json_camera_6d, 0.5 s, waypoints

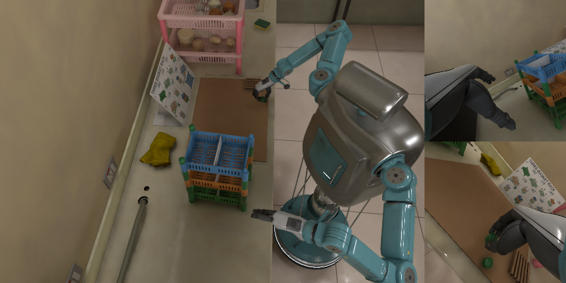R 265 -231 1782, 7 58 81, -100 8 2, 18, tips 15 28 124, 22 60 126, 4 61 125. L 190 246 1068, -29 16 94, 92 33 23, 96, tips 16 13 123, 21 -104 125, 4 -107 125. Base. Camera 1418, -6 -58 -81
{"right": {"position": [0.265, -0.231, 1.782], "rotation": [0.057, 0.813, -0.580, -0.996, 0.085, 0.021], "gripper": 0.018, "thumb": [0.015, 0.028, 0.124], "index": [0.022, 0.060, 0.126], "middle": [0.004, 0.061, 0.125]}, "left": {"position": [0.190, 0.246, 1.068], "rotation": [0.272, -0.930, 0.247, 0.917, 0.328, 0.227], "gripper": 0.096, "thumb": [0.016, 0.013, 0.123], "index": [0.021, -0.104, 0.125], "middle": [0.004, -0.107, 0.125]}, "base": [0.000, 0.000, 0.000]}

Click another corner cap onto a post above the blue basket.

{"right": {"position": [0.202, -0.250, 1.679], "rotation": [0.086, 0.811, -0.579, -0.994, 0.109, 0.006], "gripper": 0.003, "thumb": [0.017, 0.043, 0.120], "index": [0.021, 0.049, 0.122], "middle": [0.005, 0.056, 0.123]}, "left": {"position": [0.190, 0.246, 1.068], "rotation": [0.272, -0.930, 0.247, 0.917, 0.328, 0.227], "gripper": 0.096, "thumb": [0.016, 0.012, 0.122], "index": [0.021, -0.105, 0.124], "middle": [0.004, -0.107, 0.125]}, "base": [0.000, 0.000, 0.000]}
